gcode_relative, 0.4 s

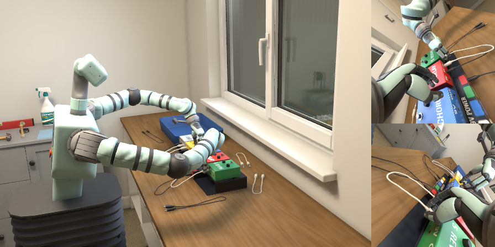R 574 -18 84, 2 1 -100, -7 100 0, 7, tips 15 30 104, 21 48 106, 5 50 106. L 607 128 143, 0 0 -100, -35 94 -1, 20, tips 13 -23 105, 20 -56 105, 5 -56 105. Base. Camera 26 -1591 804, 28 92 -29, 95 -30 -5

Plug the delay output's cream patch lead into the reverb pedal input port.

T1 G91 G1 X-1.0 Y-0.2 Z1.5 A0.0 B0.0 C0.0 S20.5
T1 M100 (thumb) -1.8 -15.1 3.6
T1 M100 (index) 1.0 12.3 1.6
T1 M100 (middle) 0.2 9.6 2.0
T2 G91 G1 X-0.5 Y-0.3 Z0.9 A0.0 B0.0 C0.0 S19.5
